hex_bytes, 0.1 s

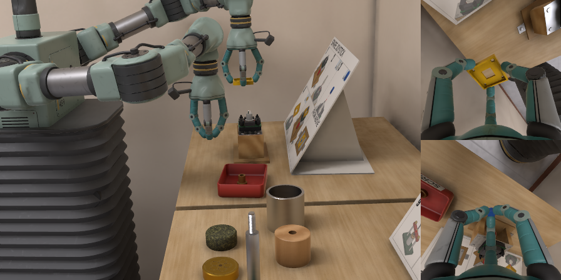R -23 388 1282, 0 100 0, 4 0 100, 9, tips 0 -12 146, 11 6 146, -11 6 146. L 78 310 1544, 0 100 0, -4 0 -100, 57, tips 0 29 146, 34 -20 147, -34 -21 147. Base. Camera 471, -2 30 95, 100 5 0

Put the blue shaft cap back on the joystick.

74C85C770800800800FFF800800800800800800800800800800800800800800800B4C800800800800800800800800800800800800
